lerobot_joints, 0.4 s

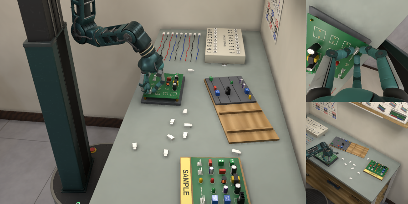R joints 35 -16 124 16 -76 154, 293 -119 48, -8 1 -100, -99 14 8, 16, tips 0 -16 152, 14 8 152, -14 8 152. Torso joints 742. Base. Camera 357 -1232 715, -4 84 -55, 100 2 -4
{"j1.pos": 34.7, "j2.pos": -16.5, "j3.pos": 123.9, "j4.pos": 15.5, "j5.pos": -75.7, "j6.pos": 154.0, "grip.pos": 11, "thumb_x.pos": 0.0, "thumb_y.pos": -16.4, "thumb_z.pos": 152.3, "index_x.pos": 14.2, "index_y.pos": 8.2, "index_z.pos": 152.4, "middle_x.pos": -14.1, "middle_y.pos": 8.1, "middle_z.pos": 152.3, "t1.pos": 741.8, "forward.pos": 0.0, "left.pos": 0.0, "turn_left.pos": 0.0}

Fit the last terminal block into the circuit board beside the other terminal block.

{"j1.pos": 34.7, "j2.pos": -15.9, "j3.pos": 127.1, "j4.pos": 15.3, "j5.pos": -79.2, "j6.pos": 155.0, "grip.pos": 13, "thumb_x.pos": 0.0, "thumb_y.pos": -17.0, "thumb_z.pos": 152.7, "index_x.pos": 15.1, "index_y.pos": 8.7, "index_z.pos": 151.7, "middle_x.pos": -15.1, "middle_y.pos": 8.7, "middle_z.pos": 151.7, "t1.pos": 741.8, "forward.pos": 0.0, "left.pos": 0.0, "turn_left.pos": 0.0}
